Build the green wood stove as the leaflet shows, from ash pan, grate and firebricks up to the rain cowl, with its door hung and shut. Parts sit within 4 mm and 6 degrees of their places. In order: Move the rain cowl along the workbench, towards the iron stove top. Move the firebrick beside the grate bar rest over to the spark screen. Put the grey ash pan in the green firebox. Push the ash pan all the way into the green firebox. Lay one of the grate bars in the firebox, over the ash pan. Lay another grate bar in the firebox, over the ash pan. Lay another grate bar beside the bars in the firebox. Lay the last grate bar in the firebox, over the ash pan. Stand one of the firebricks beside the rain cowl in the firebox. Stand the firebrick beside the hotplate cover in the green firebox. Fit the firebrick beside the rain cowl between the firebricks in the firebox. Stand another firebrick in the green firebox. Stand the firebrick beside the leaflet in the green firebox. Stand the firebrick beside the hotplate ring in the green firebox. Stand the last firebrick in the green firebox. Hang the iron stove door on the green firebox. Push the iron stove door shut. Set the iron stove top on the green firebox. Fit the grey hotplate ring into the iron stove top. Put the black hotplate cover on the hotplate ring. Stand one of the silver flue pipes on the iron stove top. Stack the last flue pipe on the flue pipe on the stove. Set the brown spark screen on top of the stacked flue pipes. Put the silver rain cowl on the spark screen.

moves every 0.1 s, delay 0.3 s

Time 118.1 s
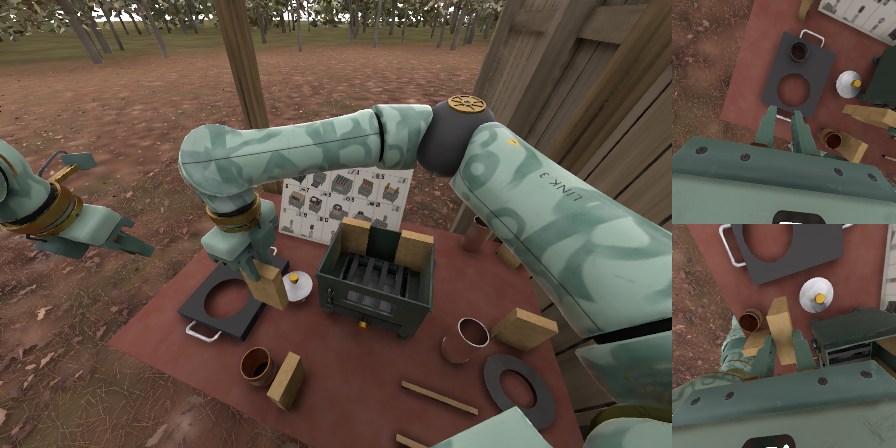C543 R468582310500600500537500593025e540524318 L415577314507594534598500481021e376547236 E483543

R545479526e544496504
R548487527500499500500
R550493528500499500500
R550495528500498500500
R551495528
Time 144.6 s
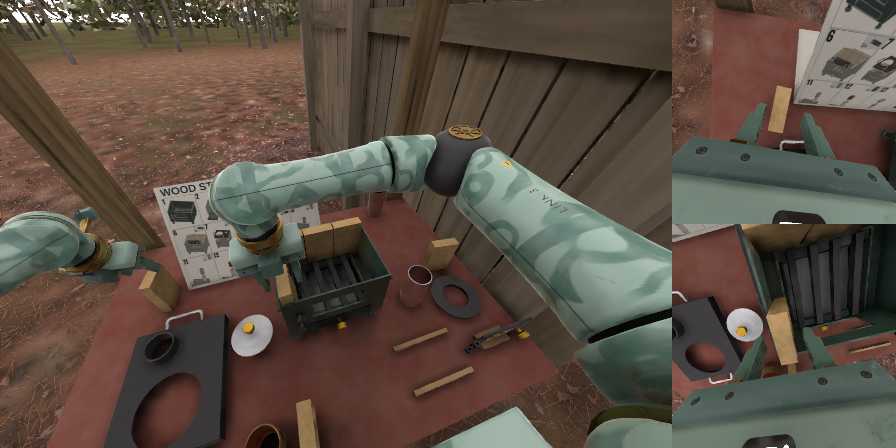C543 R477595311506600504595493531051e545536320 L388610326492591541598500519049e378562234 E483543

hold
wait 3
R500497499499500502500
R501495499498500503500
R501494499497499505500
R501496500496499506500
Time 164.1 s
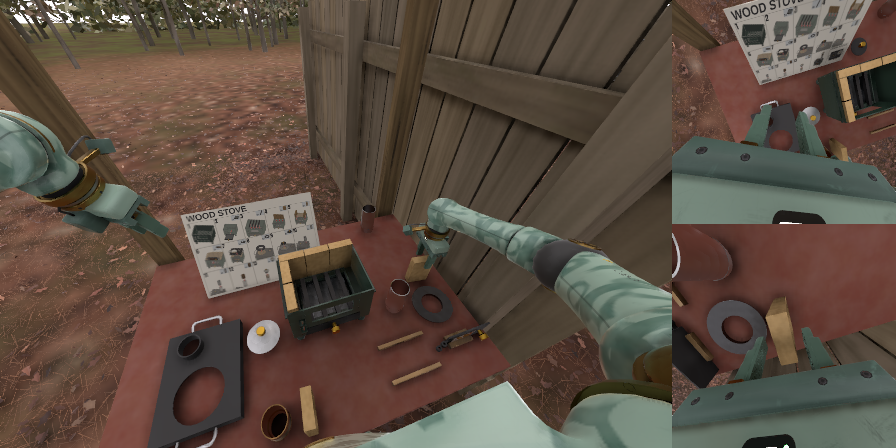C543 R579653370499600501482499598049e600574305 L412577326507594534598500481036e377542245 E483543

hold
hold
hold
R500489500
R500478499
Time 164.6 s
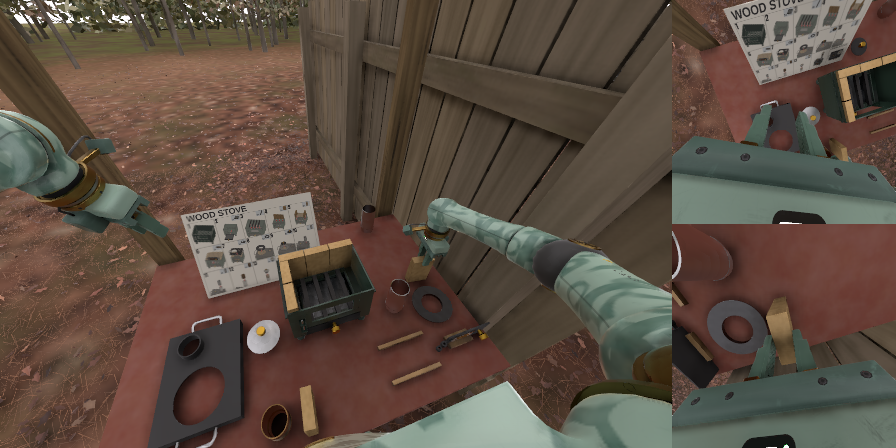C543 R579653370499600500482499598025e600574305 L412577326507594534598500481036e377542246 E483543

R498465500501501500500
R495457497500503500500
R484457491500512500500
R472462485500521500500
R464466481500525500500
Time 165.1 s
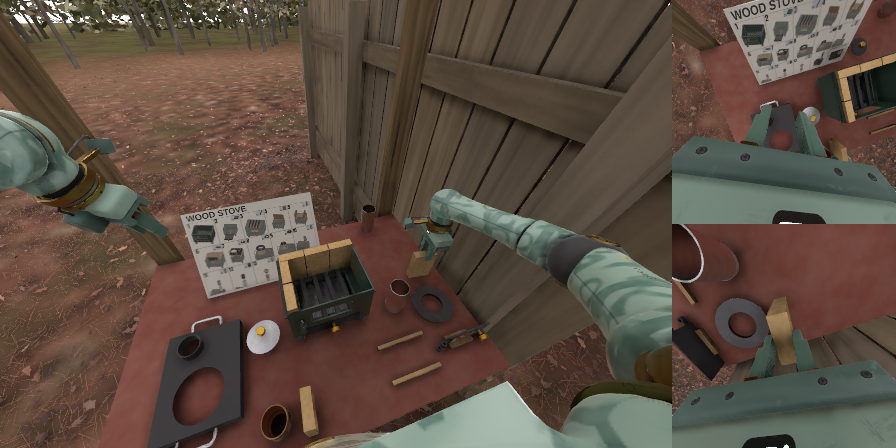C543 R578643370500600501483499598025e604571304 L412577326507594534598500481036e377542245 E483543

R461466480500527501500
R462467479500527501500
R462467480500527500500
R462467480500527500500
R461466479500528500500
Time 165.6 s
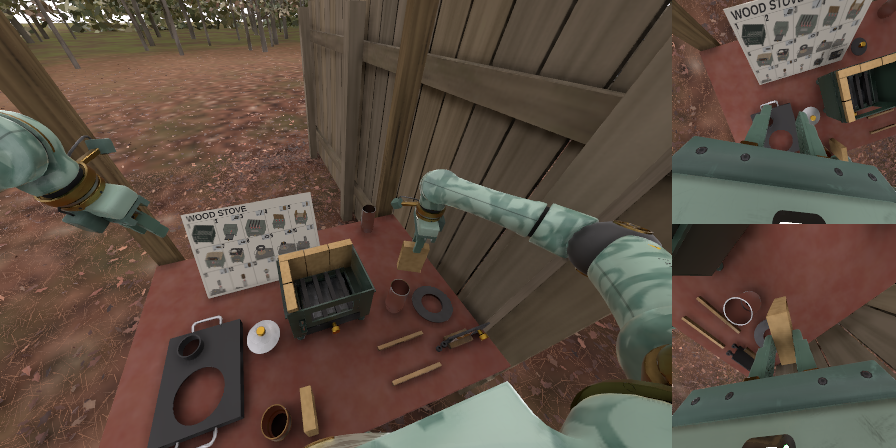C543 R562625361500600501523499597025e608564304 L412577326507594534598500481036e377542245 E483543

R461466479500528501500
R461467480500527501500
R462467480500527500500
R462468479500527500500
R461470479500528500500
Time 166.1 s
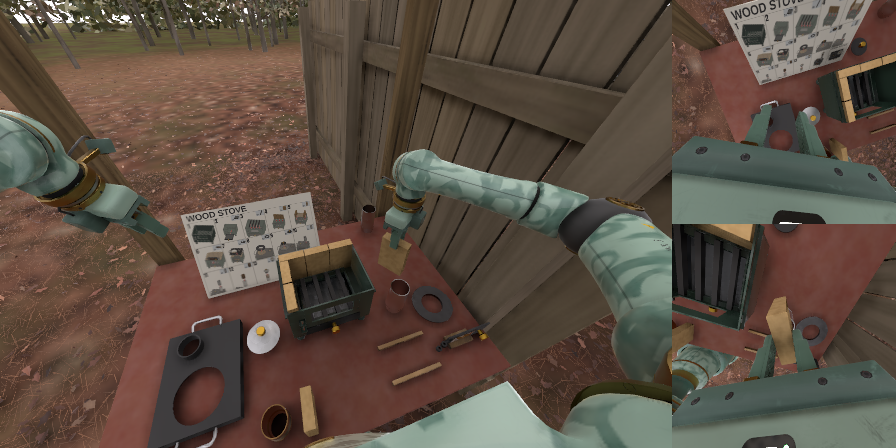C543 R542608350501600501567499574025e604557310 L412577326507594534598500481036e377542245 E483543

R464477480500526500500
R475494487500517500500
R488509493500508501500
R497510498500503501500
hold
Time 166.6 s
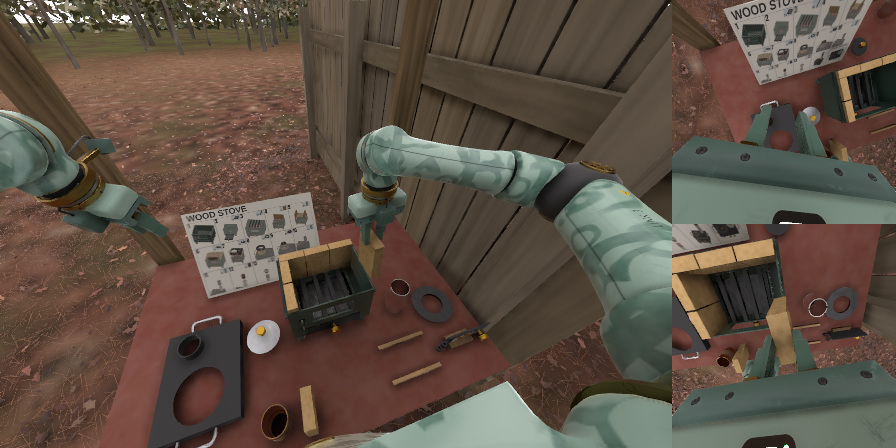C543 R523595340501600500593499536025e593547318 L412577326507594534598500481036e377542245 E483543

R500498499
hold
R500499499
R500504500501500501500
R500511500
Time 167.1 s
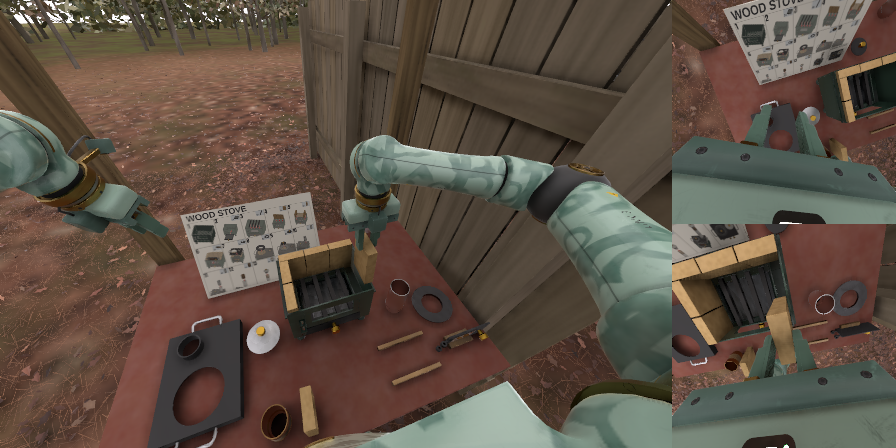C543 R521599339501600500595499531025e591548319 L412577326507594534598500481036e377542245 E483543

R500516499
R500518499
R500522498
R502526498
R502531498499501499500
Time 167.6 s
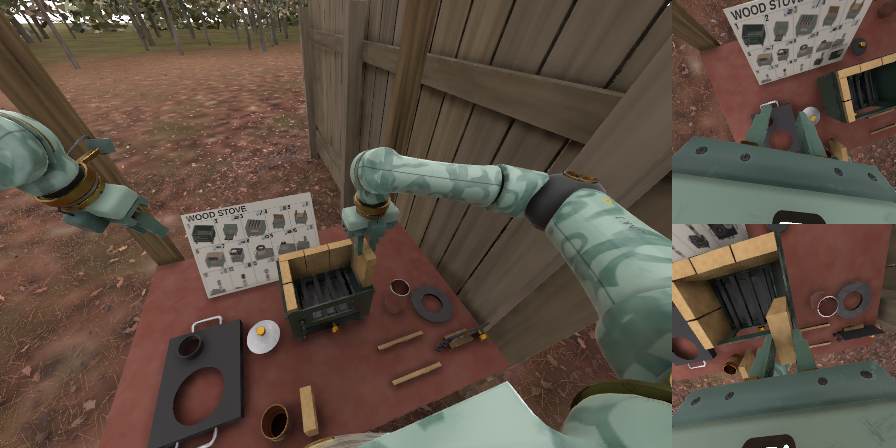C543 R521605339500600501595500531025e591551318 L412577326507594534598500481036e377542245 E483543

R503534498
R502529498499500499500
R501522498
R501517498
R501515498
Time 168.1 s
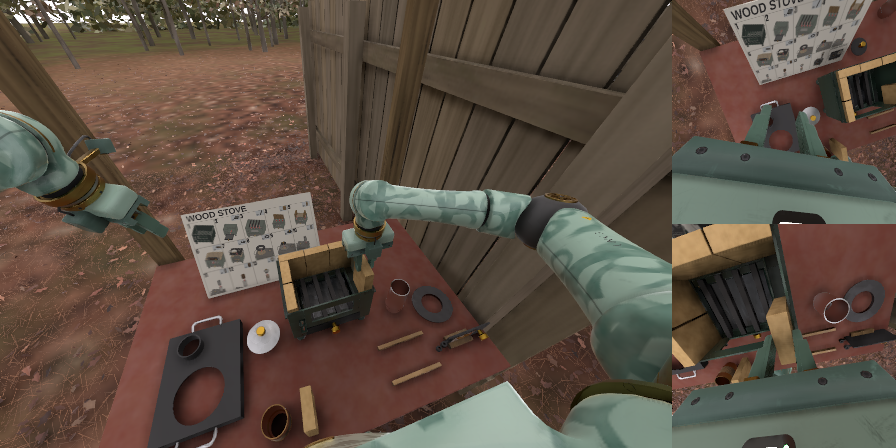C543 R522619339501600500595499530025e591560316 L412577326507594534598500481036e377542245 E483543

R501513499500500500500
R501511499
R501506499500500500500
hold
hold
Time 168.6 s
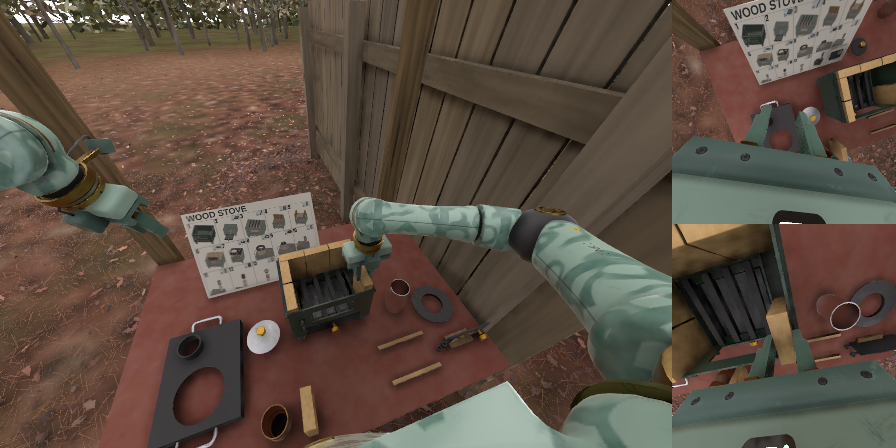C543 R522631338501600500595499531025e590565315 L412577326507594534598500481036e377542245 E483543

hold
R500500499500500500515
R500497499500500500511
R500487499
R500477499500499500500
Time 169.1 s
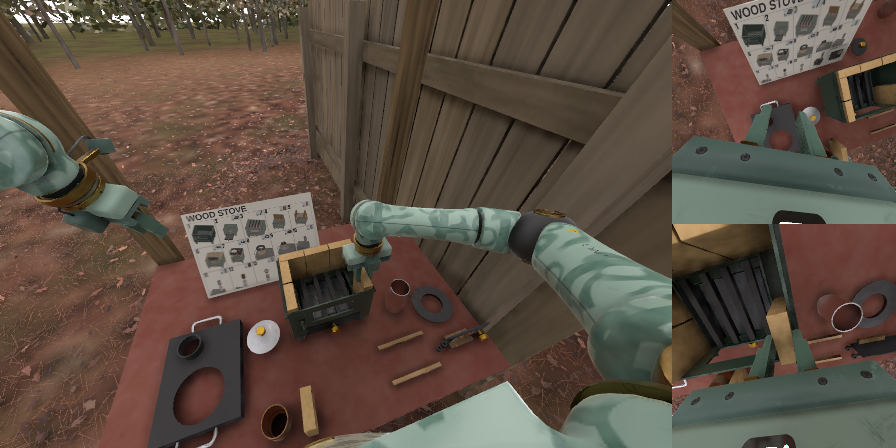C543 R523632338500600501595499531027e590566314 L412577326507594534598500481036e377542245 E483543

R498471495501494500500
R494471490501487501500
R490484484501478503500
R488500479502471504503
R487508476502469505500
